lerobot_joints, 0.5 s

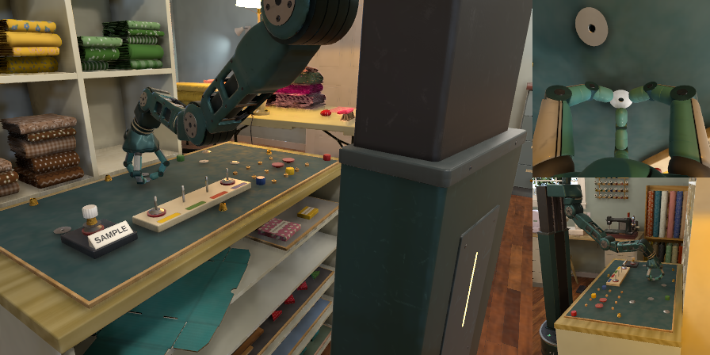R joints 3 49 53 16 -65 155, 690 -10 800, 0 0 -100, -94 -33 0, 26, tips 0 -22 135, 18 10 135, -19 11 135. Torso joints 576. Base. Camera -282 418 1145, 69 -65 -32, -68 -73 -1
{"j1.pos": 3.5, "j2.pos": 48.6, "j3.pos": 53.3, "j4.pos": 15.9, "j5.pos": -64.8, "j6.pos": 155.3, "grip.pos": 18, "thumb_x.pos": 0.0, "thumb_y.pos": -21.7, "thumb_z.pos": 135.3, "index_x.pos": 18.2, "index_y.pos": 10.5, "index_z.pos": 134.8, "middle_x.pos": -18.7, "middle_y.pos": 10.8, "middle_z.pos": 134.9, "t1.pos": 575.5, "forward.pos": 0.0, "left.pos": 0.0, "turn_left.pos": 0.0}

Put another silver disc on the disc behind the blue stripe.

{"j1.pos": 8.7, "j2.pos": 40.3, "j3.pos": 83.5, "j4.pos": 14.7, "j5.pos": -86.0, "j6.pos": 161.3, "grip.pos": 15, "thumb_x.pos": 0.0, "thumb_y.pos": -20.0, "thumb_z.pos": 134.6, "index_x.pos": 16.1, "index_y.pos": 9.5, "index_z.pos": 134.8, "middle_x.pos": -16.7, "middle_y.pos": 9.8, "middle_z.pos": 134.8, "t1.pos": 575.6, "forward.pos": 0.0, "left.pos": 0.0, "turn_left.pos": 0.0}
